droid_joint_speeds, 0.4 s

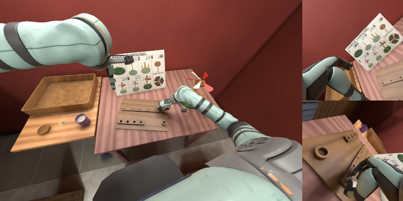R joints 16 48 -18 105 90 -76 -24, 433 -254 27, 8 -6 -100, 38 92 -2, 8, tips 14 25 91, 15 54 91, 6 37 62. L joints 106 41 -72 110 106 -112 128, 467 -2 335, 0 0 -100, -100 0 0, 81, tips 13 10 103, 18 -89 104, 3 -90 105. Torso joints 247. Camera 130 -30 605, 55 -24 -80, -35 -94 4

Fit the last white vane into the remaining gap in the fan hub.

[-0.01, -0.02, -0.01, -0.03, -0.01, 0.02, -0.03, 0.94, 0.000, 0.009, -0.001, 0.001, -0.009, -0.001, 0.000, 0.000, 0.000, 0.00, 0.00, 0.00, 0.00, 0.00, 0.00, 0.00, 0.00, 0.000, 0.000, 0.000, 0.000, 0.000, 0.000, 0.000, 0.000, 0.000, 0.000]
